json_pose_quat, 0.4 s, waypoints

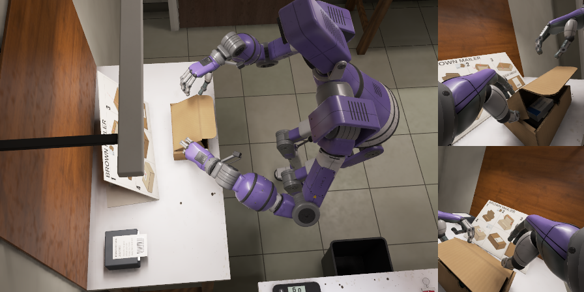R 532 -64 195, 35 43 -83, 84 24 48, 42, tips 15 18 125, 21 74 126, 4 75 125, -12 75 122. L 548 114 103, 19 -59 -79, -78 40 -49, 38, tips 15 -21 125, 24 -74 125, 6 -73 125, -10 -40 65. Base. Camera 554 836 1614, -6 -43 -90, -100 8 3
{"right": {"position": [0.532, -0.064, 0.195], "rotation": [0.025, 0.545, 0.787, 0.288], "gripper": 0.042, "thumb": [0.015, 0.018, 0.125], "index": [0.021, 0.074, 0.126], "middle": [0.004, 0.075, 0.125], "ring": [-0.012, 0.075, 0.122]}, "left": {"position": [0.548, 0.114, 0.103], "rotation": [0.057, 0.443, -0.835, 0.321], "gripper": 0.038, "thumb": [0.015, -0.021, 0.125], "index": [0.024, -0.074, 0.125], "middle": [0.006, -0.073, 0.125], "ring": [-0.010, -0.040, 0.065]}, "base": [0.000, 0.000, 0.000]}

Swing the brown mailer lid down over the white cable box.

{"right": {"position": [0.504, 0.018, 0.184], "rotation": [0.103, 0.640, 0.719, 0.252], "gripper": 0.035, "thumb": [0.015, 0.021, 0.125], "index": [0.021, 0.071, 0.125], "middle": [0.004, 0.073, 0.125], "ring": [-0.012, 0.073, 0.122]}, "left": {"position": [0.549, 0.119, 0.103], "rotation": [0.068, 0.448, -0.835, 0.313], "gripper": 0.043, "thumb": [0.015, -0.016, 0.125], "index": [0.023, -0.076, 0.126], "middle": [0.006, -0.076, 0.125]}}
